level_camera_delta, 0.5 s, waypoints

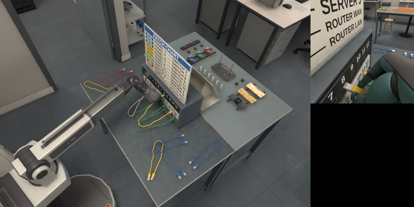R 33 1191 937, 46 80 39, 62 3 -78, 0, tips 19 36 122, 16 60 122, 7 33 70, -8 28 64, -17 31 56. Base. Camera 1400, 0 80 59, 100 0 0

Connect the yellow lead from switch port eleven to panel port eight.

R502499500t500511497i501491498m500499501r500500499l500500501 B500500500
